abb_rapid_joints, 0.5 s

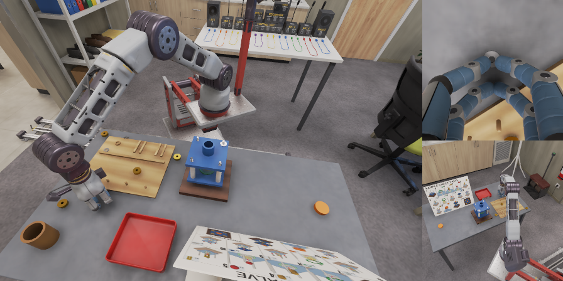R joints 59 47 74 0 59 105, 663 -584 816, 0 0 -100, -96 -27 0, 4, tips 18 -9 147, 18 11 147, -18 7 146, -18 -5 146. Torso joints 291. Base. Camera 1062 -397 1422, -60 31 -73, 43 90 4
MoveAbsJ [59.1,47.5,74.0,0.0,58.8,105.3], vmax, fine, tool0;
g_MoveTo 4.3;
Set_thumb [18.4,-9.3,146.7];
Set_index [18.4,11.0,146.7];
Set_middle [-18.4,6.5,145.6];
Set_ring [-18.4,-4.7,145.6];
Set_torso [291.2];
Set_base [0.0,0.0,0.0];

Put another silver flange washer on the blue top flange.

MoveAbsJ [57.3,39.7,81.4,0.1,59.1,103.9], vmax, fine, tool0;
g_MoveTo 0.0;
Set_thumb [18.3,-0.1,142.8];
Set_index [18.4,-2.9,140.8];
Set_middle [-18.4,-4.6,140.5];
Set_ring [-18.4,6.7,140.6];
Set_base [-0.1,-0.1,0.0];
